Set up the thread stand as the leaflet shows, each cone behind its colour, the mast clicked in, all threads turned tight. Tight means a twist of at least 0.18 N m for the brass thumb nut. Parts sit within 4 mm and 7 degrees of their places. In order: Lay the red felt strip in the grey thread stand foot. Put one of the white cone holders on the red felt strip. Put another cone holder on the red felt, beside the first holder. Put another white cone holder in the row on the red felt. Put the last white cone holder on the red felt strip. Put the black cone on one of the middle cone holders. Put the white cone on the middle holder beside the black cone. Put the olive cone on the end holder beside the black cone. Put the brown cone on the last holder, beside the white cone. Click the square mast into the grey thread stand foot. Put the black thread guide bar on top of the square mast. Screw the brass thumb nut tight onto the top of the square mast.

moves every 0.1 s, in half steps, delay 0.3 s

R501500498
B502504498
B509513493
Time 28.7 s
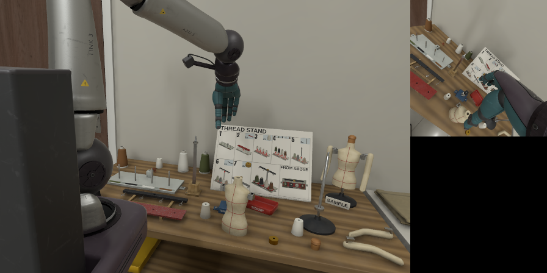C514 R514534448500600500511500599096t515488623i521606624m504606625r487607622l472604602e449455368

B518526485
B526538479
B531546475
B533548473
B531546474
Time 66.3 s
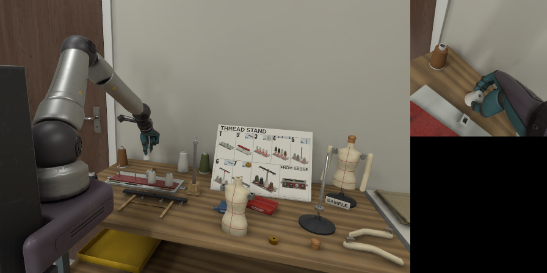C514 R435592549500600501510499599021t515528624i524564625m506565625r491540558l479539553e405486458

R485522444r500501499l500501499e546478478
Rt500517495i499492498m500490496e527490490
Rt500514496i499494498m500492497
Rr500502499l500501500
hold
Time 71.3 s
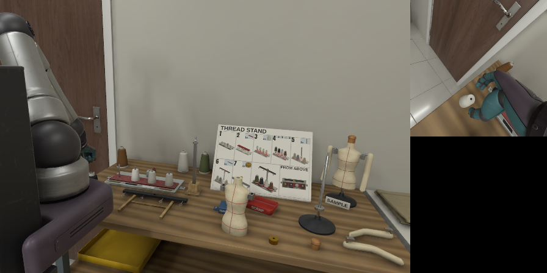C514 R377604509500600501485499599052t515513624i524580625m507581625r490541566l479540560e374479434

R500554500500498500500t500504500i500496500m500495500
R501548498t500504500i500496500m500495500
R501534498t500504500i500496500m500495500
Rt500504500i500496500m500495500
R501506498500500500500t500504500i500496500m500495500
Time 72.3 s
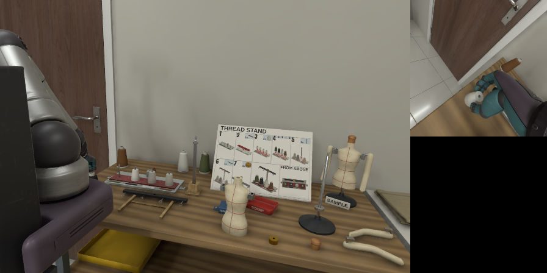C514 R376614510500600500484500599026t515525625i524568625m507566626r490541566l479540560e366489438

R501496498t501515497i499497498m499493497r500500498l500500498
R503478499t502519496i499495498m499491497r500500497
R508458502i499494498l500500497
R525440513t501515496i499493498r500500497
R547428526i499492498r500500497l501500498
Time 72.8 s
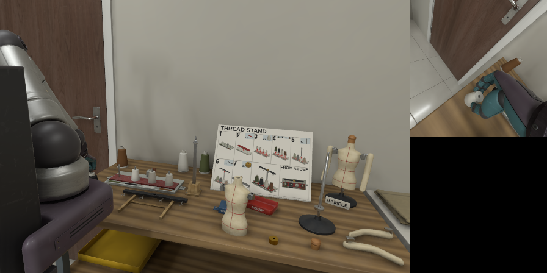C514 R376614510500600500484500599023t515526624i524565625m507564625r490541565l479540559e366489438

R569424541t501515496l501501498
R581422551499500502500t501516496r500500497l501501498
R576432548l500500498
R566444542r500501497l500500498e633462515
R555454536m500491496l500500498e605476507
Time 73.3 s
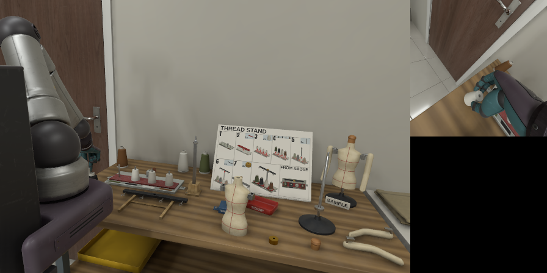C514 R382603513500600500484500599021t515528624i524565625m506564626r490540561l479540556e379479438

R552460534503500499500l500501498e557488502
R566466542r499501498e520500505
R578472549e501510514
R577492546e505518526
R563510535t501517495i498491497r500501499l500501499e517522534
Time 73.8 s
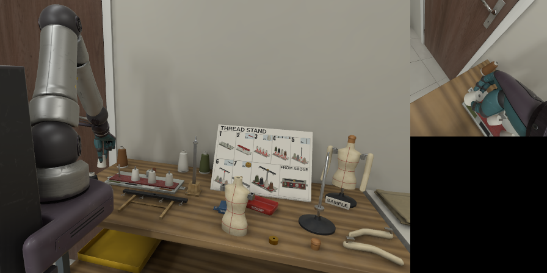C514 R395592522499600500484500599021t515528624i524565625m506564626r490541557l479541552e404471441

R540516519e518518527
R520510510t501518495m500490496e513510517
Re505504508
Rt501519494
hold
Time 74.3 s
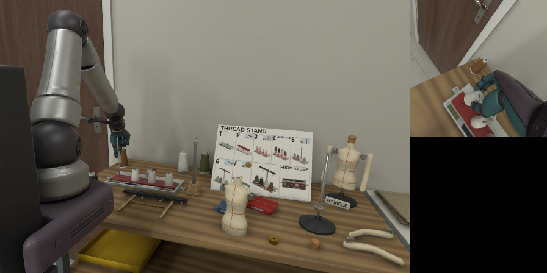C514 R408591531500600500484500599021t515528624i524565625m506563625r490543556l478542551e406474446

Rt501520494i499490497
R502500497501500498500m500489495
R500502496501500494500
R500504496501500491500t502520494
R500504496502500489500
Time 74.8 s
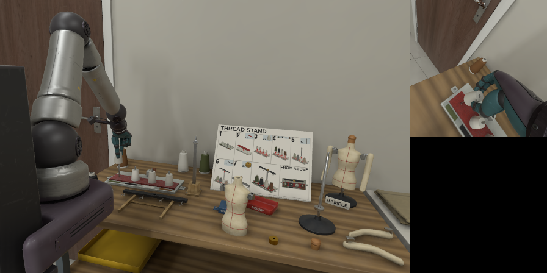C514 R409592531500600500484500599021t515528624i524565625m506564626r490543556l478542551e406474446

R502508497502500489500
R502514497
R501524498502500497500
R502536497e535516523
R502546497500500500500
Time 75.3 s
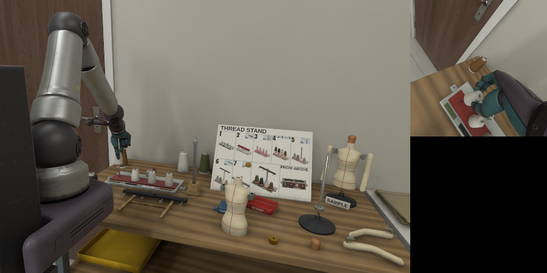C514 R409593531505600501484500599021t515528624i524565625m507564626r490543556l478542551e405474446

R500554496
R499562497
R501560498
R501548498
R503530499
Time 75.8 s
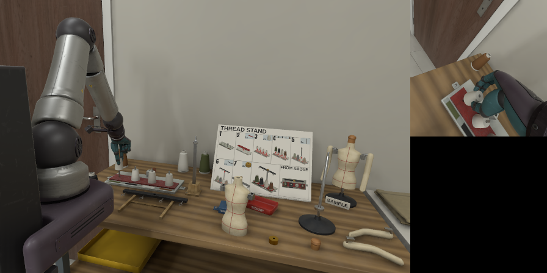C514 R409600531507600501484500599021t515528624i524565625m507564626r490543556l478542551e407478451

R502514497
Rt503520494m499488495
hold
hold
hold
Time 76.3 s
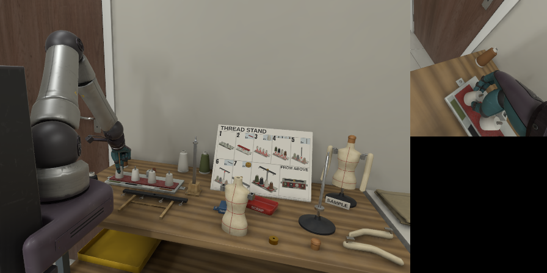C514 R409609531507600501484500599021t515528624i524565625m507564626r490543556l478542551e397485456

hold
Rt502516496i498492498m499491497
Rt501505499i499497499m500497499
Rt500499500i500501500m500501500
R501496498t500497500i501503500m501504500
R501476498t500495500i500505500m500505500
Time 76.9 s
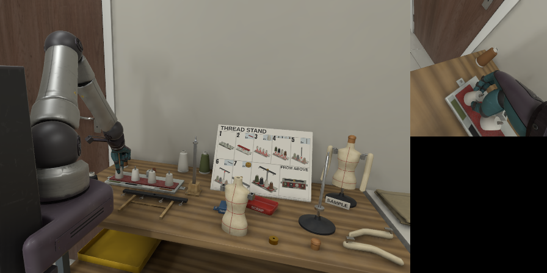C514 R409609531507600501484500599021t515528624i524565625m506563626r490543556l478542551e396486456

R500454496t500484499i500518500m500519499r500500503l501498502
R498438487t500482499i500518500m500521499r500499503l500499503
R494434475t500486500i500514500m500516500r500498507l501498506
R486434450501500503500m500506500r500499504l500499503e532440440
R478434424l501498503
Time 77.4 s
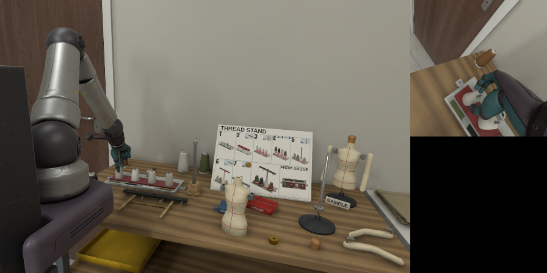C514 R409606531507600501484500599044t515517624i524577625m506576625r490542557l478541552e399483454

R471438401500500504500i499500500r500500502l501499503
R468444387499500506500
R467452380499500506500r500500502l500500502
R469460376499500506500r500500502
R470474375497500505500l500500501
